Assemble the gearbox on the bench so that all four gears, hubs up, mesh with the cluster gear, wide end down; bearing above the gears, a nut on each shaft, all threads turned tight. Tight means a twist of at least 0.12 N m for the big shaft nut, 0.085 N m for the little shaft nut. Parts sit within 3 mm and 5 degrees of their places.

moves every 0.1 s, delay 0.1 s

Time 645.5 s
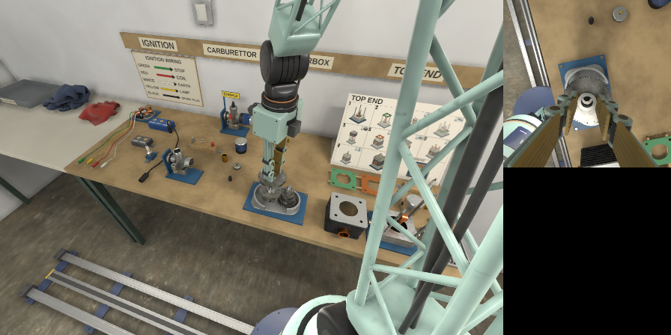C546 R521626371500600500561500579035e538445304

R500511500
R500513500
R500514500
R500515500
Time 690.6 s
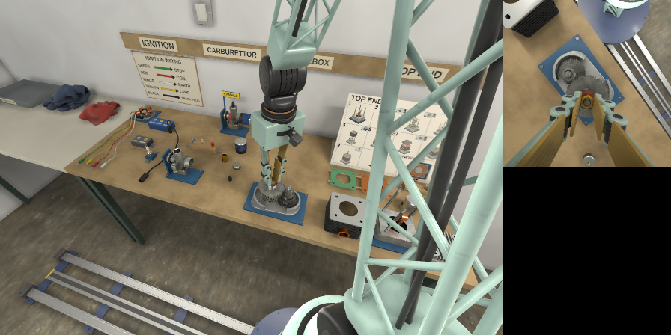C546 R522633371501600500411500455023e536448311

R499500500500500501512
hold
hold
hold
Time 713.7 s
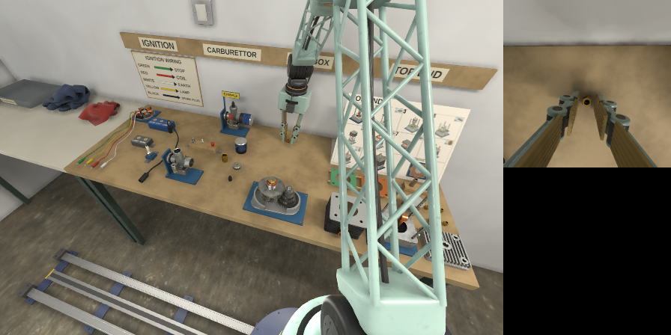C546 R550661460500600500590500456029e550492377

hold
hold
hold
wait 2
R500495500
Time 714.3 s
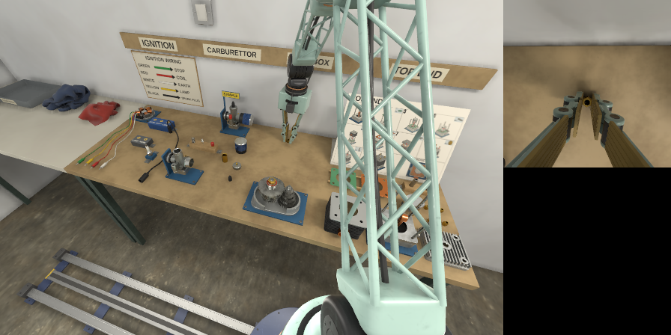C546 R550661460500600500590500456016e550492378

R500488500500498500500
R500479499500493500500
R499474498500487500500
R499472493500483500500
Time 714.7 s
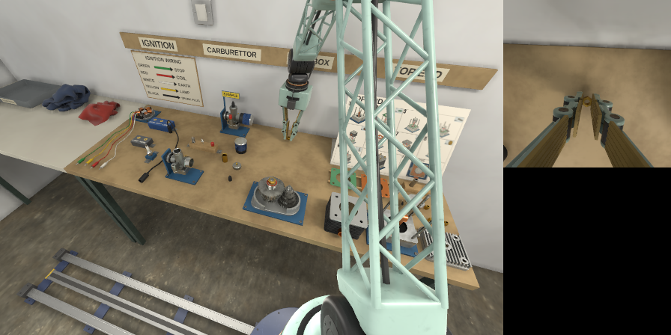C546 R550655460500600500592500462016e550489375

R498473488500481500500
R497477480500481500500
R496482474499481500500
R496487469499480500500
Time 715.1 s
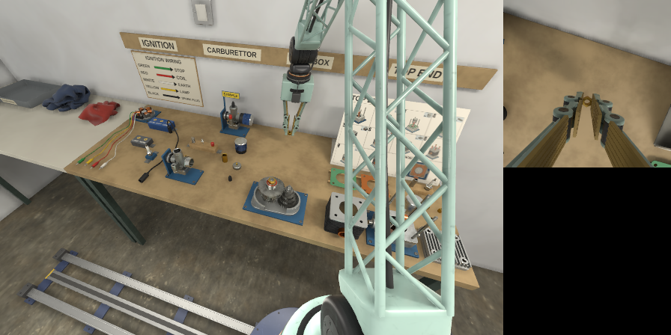C546 R549644454500600501599500488016e550481367

R496489466499480500500
R495490464499481500500
R495490464498481500500
R495489464498481500500
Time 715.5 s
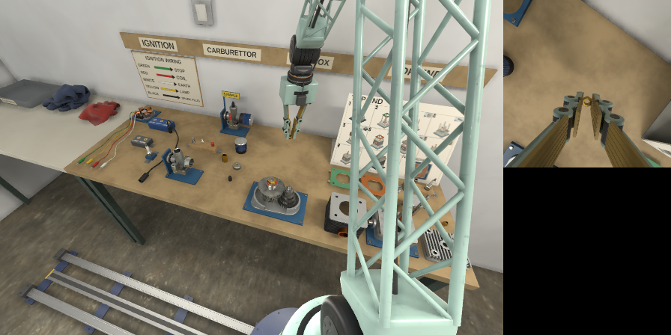C546 R547640439500600502599500516016e549472356

R495490464498481500500
R495490464498481500500
R495490465498480500500
R495490464498480500500
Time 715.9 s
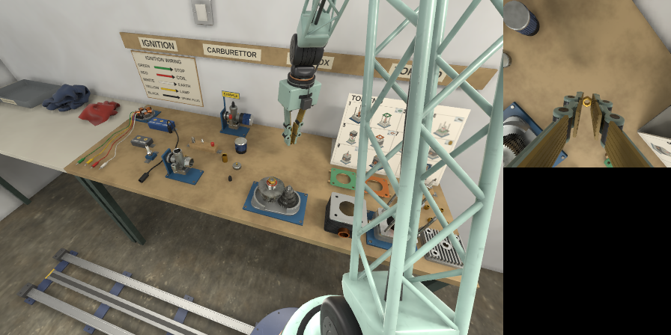C546 R545636425500600502590499543016e548464345

R495489464498481500500
R495490465498481500500
R495490465498481500500
R495490465499481500500
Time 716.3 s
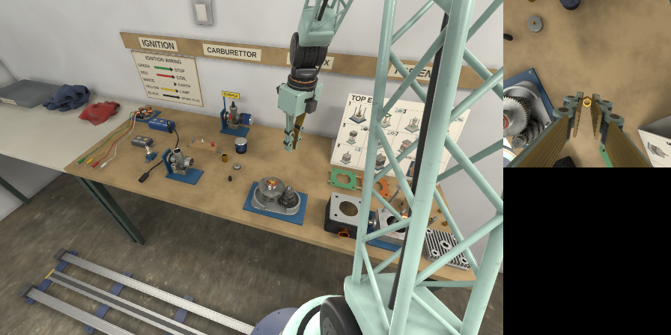C546 R543631410500600501574499567016e546458334

R495489464499481500500
R495490464498480500500
R495491465498480500500
R495493465498481500500
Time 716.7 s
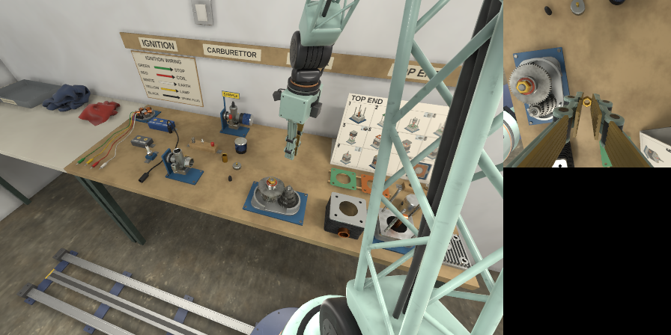C546 R540627395500600501552499585016e546451321

R495494463498481500500
R495496463498481500500
R495497463499480501500
R495499464499481501500
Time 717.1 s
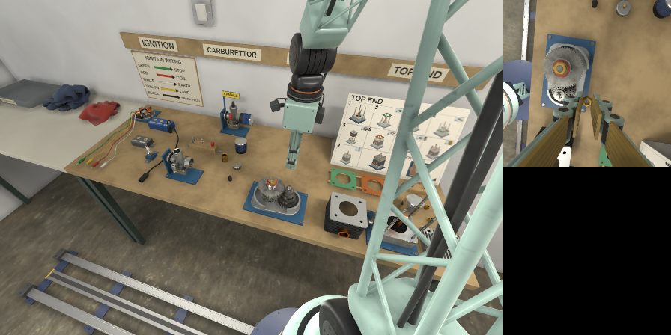C546 R538625380500600501527499596016e545447309

R495501466499482500500
R496508474498484500500
R498514483498487500500
R499516493498492501500
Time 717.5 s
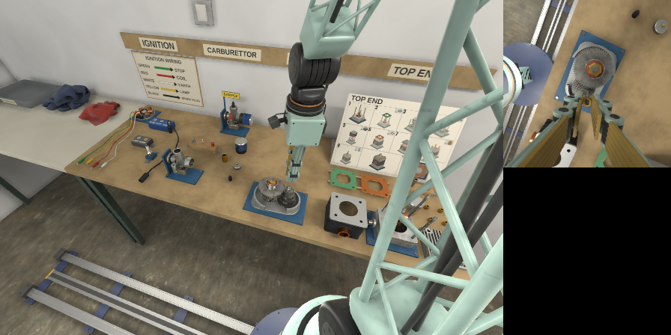C546 R536627367500600501502499600016e545444301

R499511498499496501500
R500505500
hold
hold
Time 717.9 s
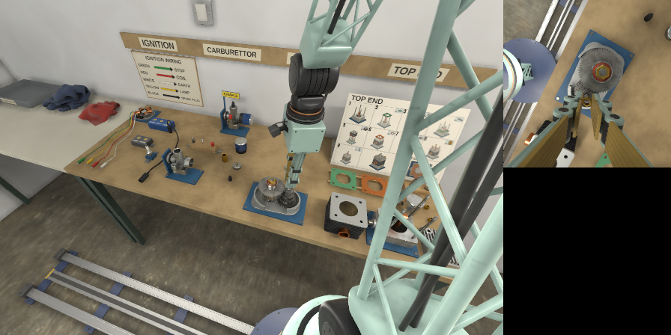C546 R536631366499600500496500600016e544445305

hold
R500504500
R500507500
R500508500
R500507499
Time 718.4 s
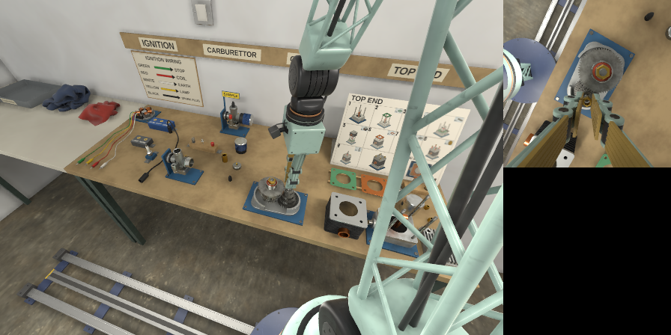C546 R536632366499600500496500600016e544446307

R500507500
R500506500
R500503500
hold
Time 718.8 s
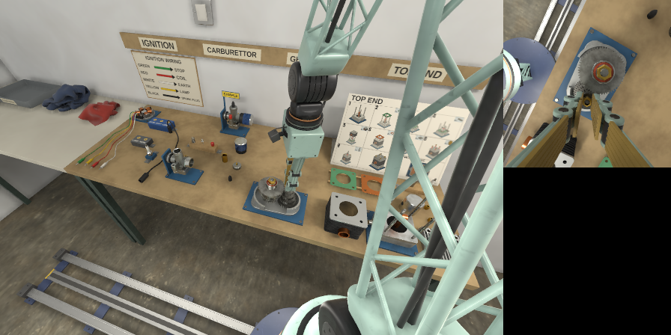C546 R536635366499600500496500600016e544447309

hold
R500502500500517500500
R500502500500534500500
R500502500500542500500
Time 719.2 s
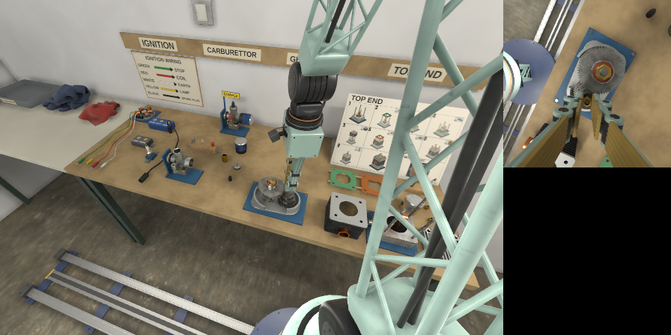C546 R536635366499600500504500600016e544447309

R500502500500543500500
R500502500500543500500
R500502500500543500500
R500502500500543500500
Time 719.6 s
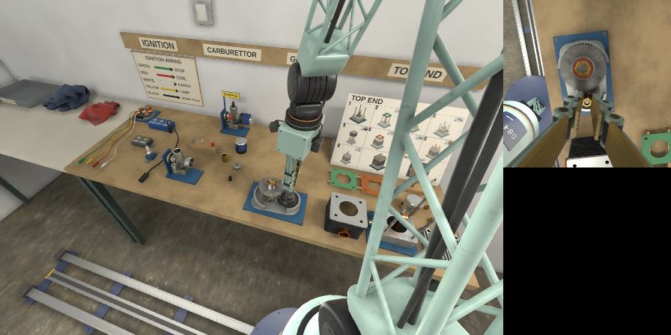C546 R536635366500600501560500580016e544447309

R500502500499543500500
R500502500500543500500
R500502500500544500500
R500502500500543500500
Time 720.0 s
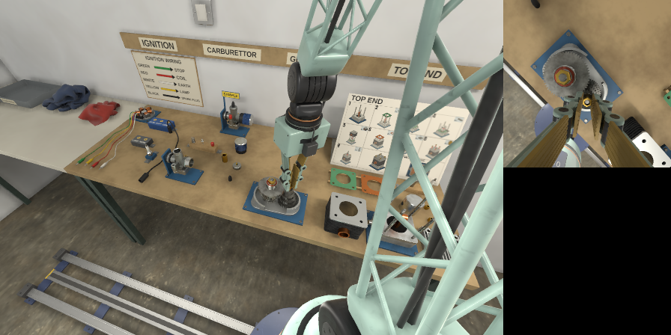C546 R536635366500600500595500530016e543447309

R500502500500543501500
R500502500500543500500
R500502500500543500500
R500502500500543501500
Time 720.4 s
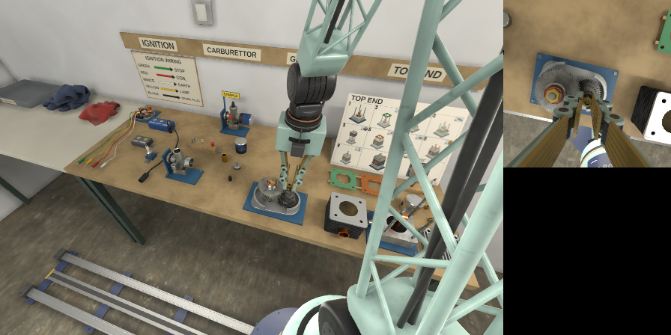C546 R536635366501600501595500469016e543447310

R500502500500543501500
R499502500500543500500
R499502500500543500500
R499502500500543500500
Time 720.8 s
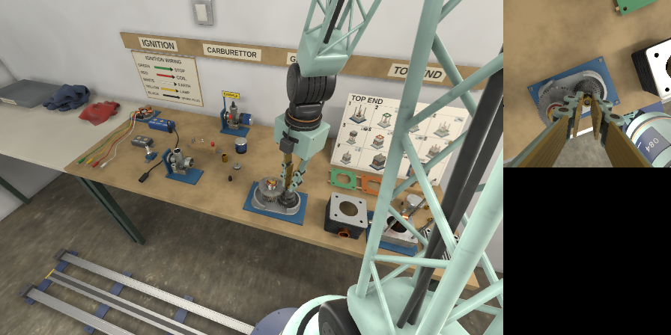C546 R536635366500600500560500420016e543447309

R500502500499544500500
R500502500500544501500
R499502500500543501500
R499501500500543500500
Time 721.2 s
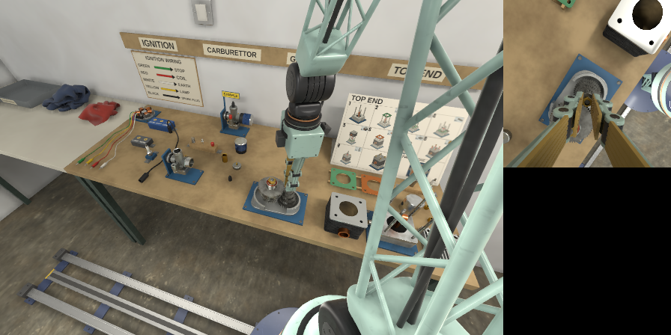C546 R536635366500600500503500400016e543447310

R499501500500543499500
R499501500500543500500
R499501500500543501500
R500501501500544501500
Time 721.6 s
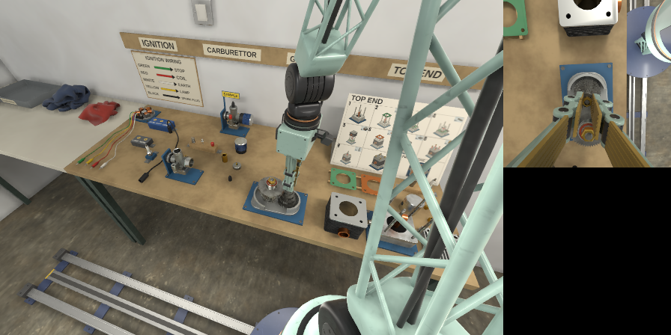C546 R536635366501600500445500416016e543447310

R500501500501543500500
R499500501500535500500
R499500501500519500500
hold
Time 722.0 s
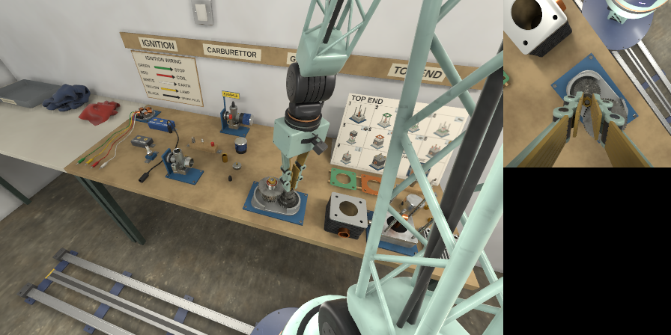C546 R536635366500600500408500460016e543447310

R500500500501501500500
hold
hold
R499500501500500500511
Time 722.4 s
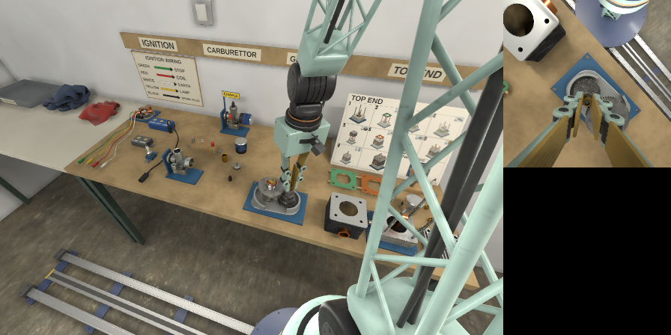C546 R536635366500600500406500465016e543447310

R499500501500500500500
hold
hold
R501500500500492500500
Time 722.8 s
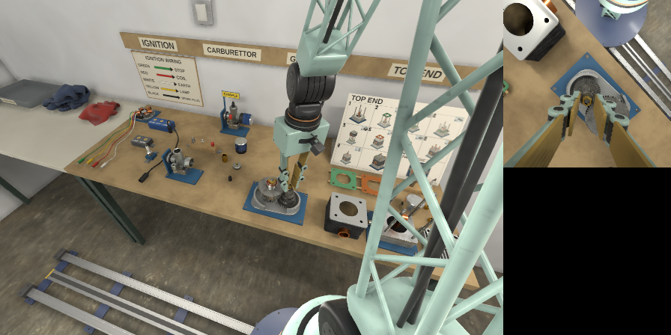C546 R536635366500600500406500465027e543447310

R500500500500476500500
R500500500500463500500
R500500500500458500500
R500500500500457500500
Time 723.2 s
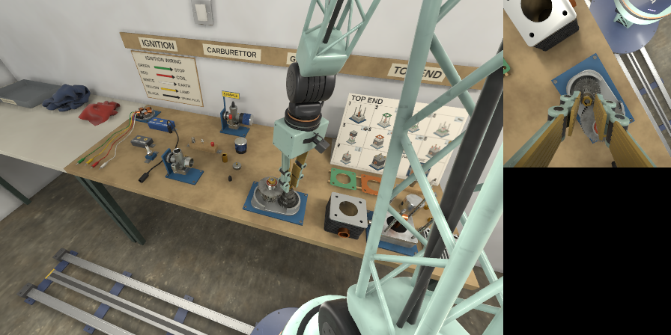C546 R536635366500600500420500439027e543447310

R500500500500457500500
R500500500500457500500
R500500500500457500500
R500500500500457500500
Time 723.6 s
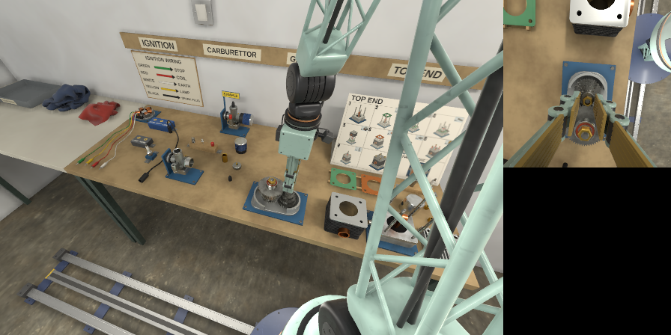C546 R536635366500600500470500404027e543447310

R500500500500458500500
R500501500500457500500
R500500500500457500500
R500500500500457500500
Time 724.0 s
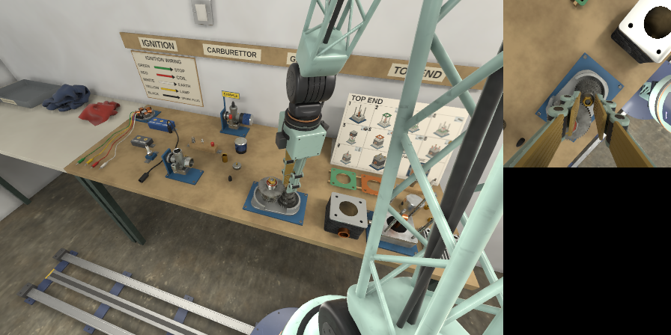C546 R536635366500600500531500405027e543447310

R500500500500458500500
R500500500500458500500
R500500500500457500500
R500500500500457500500
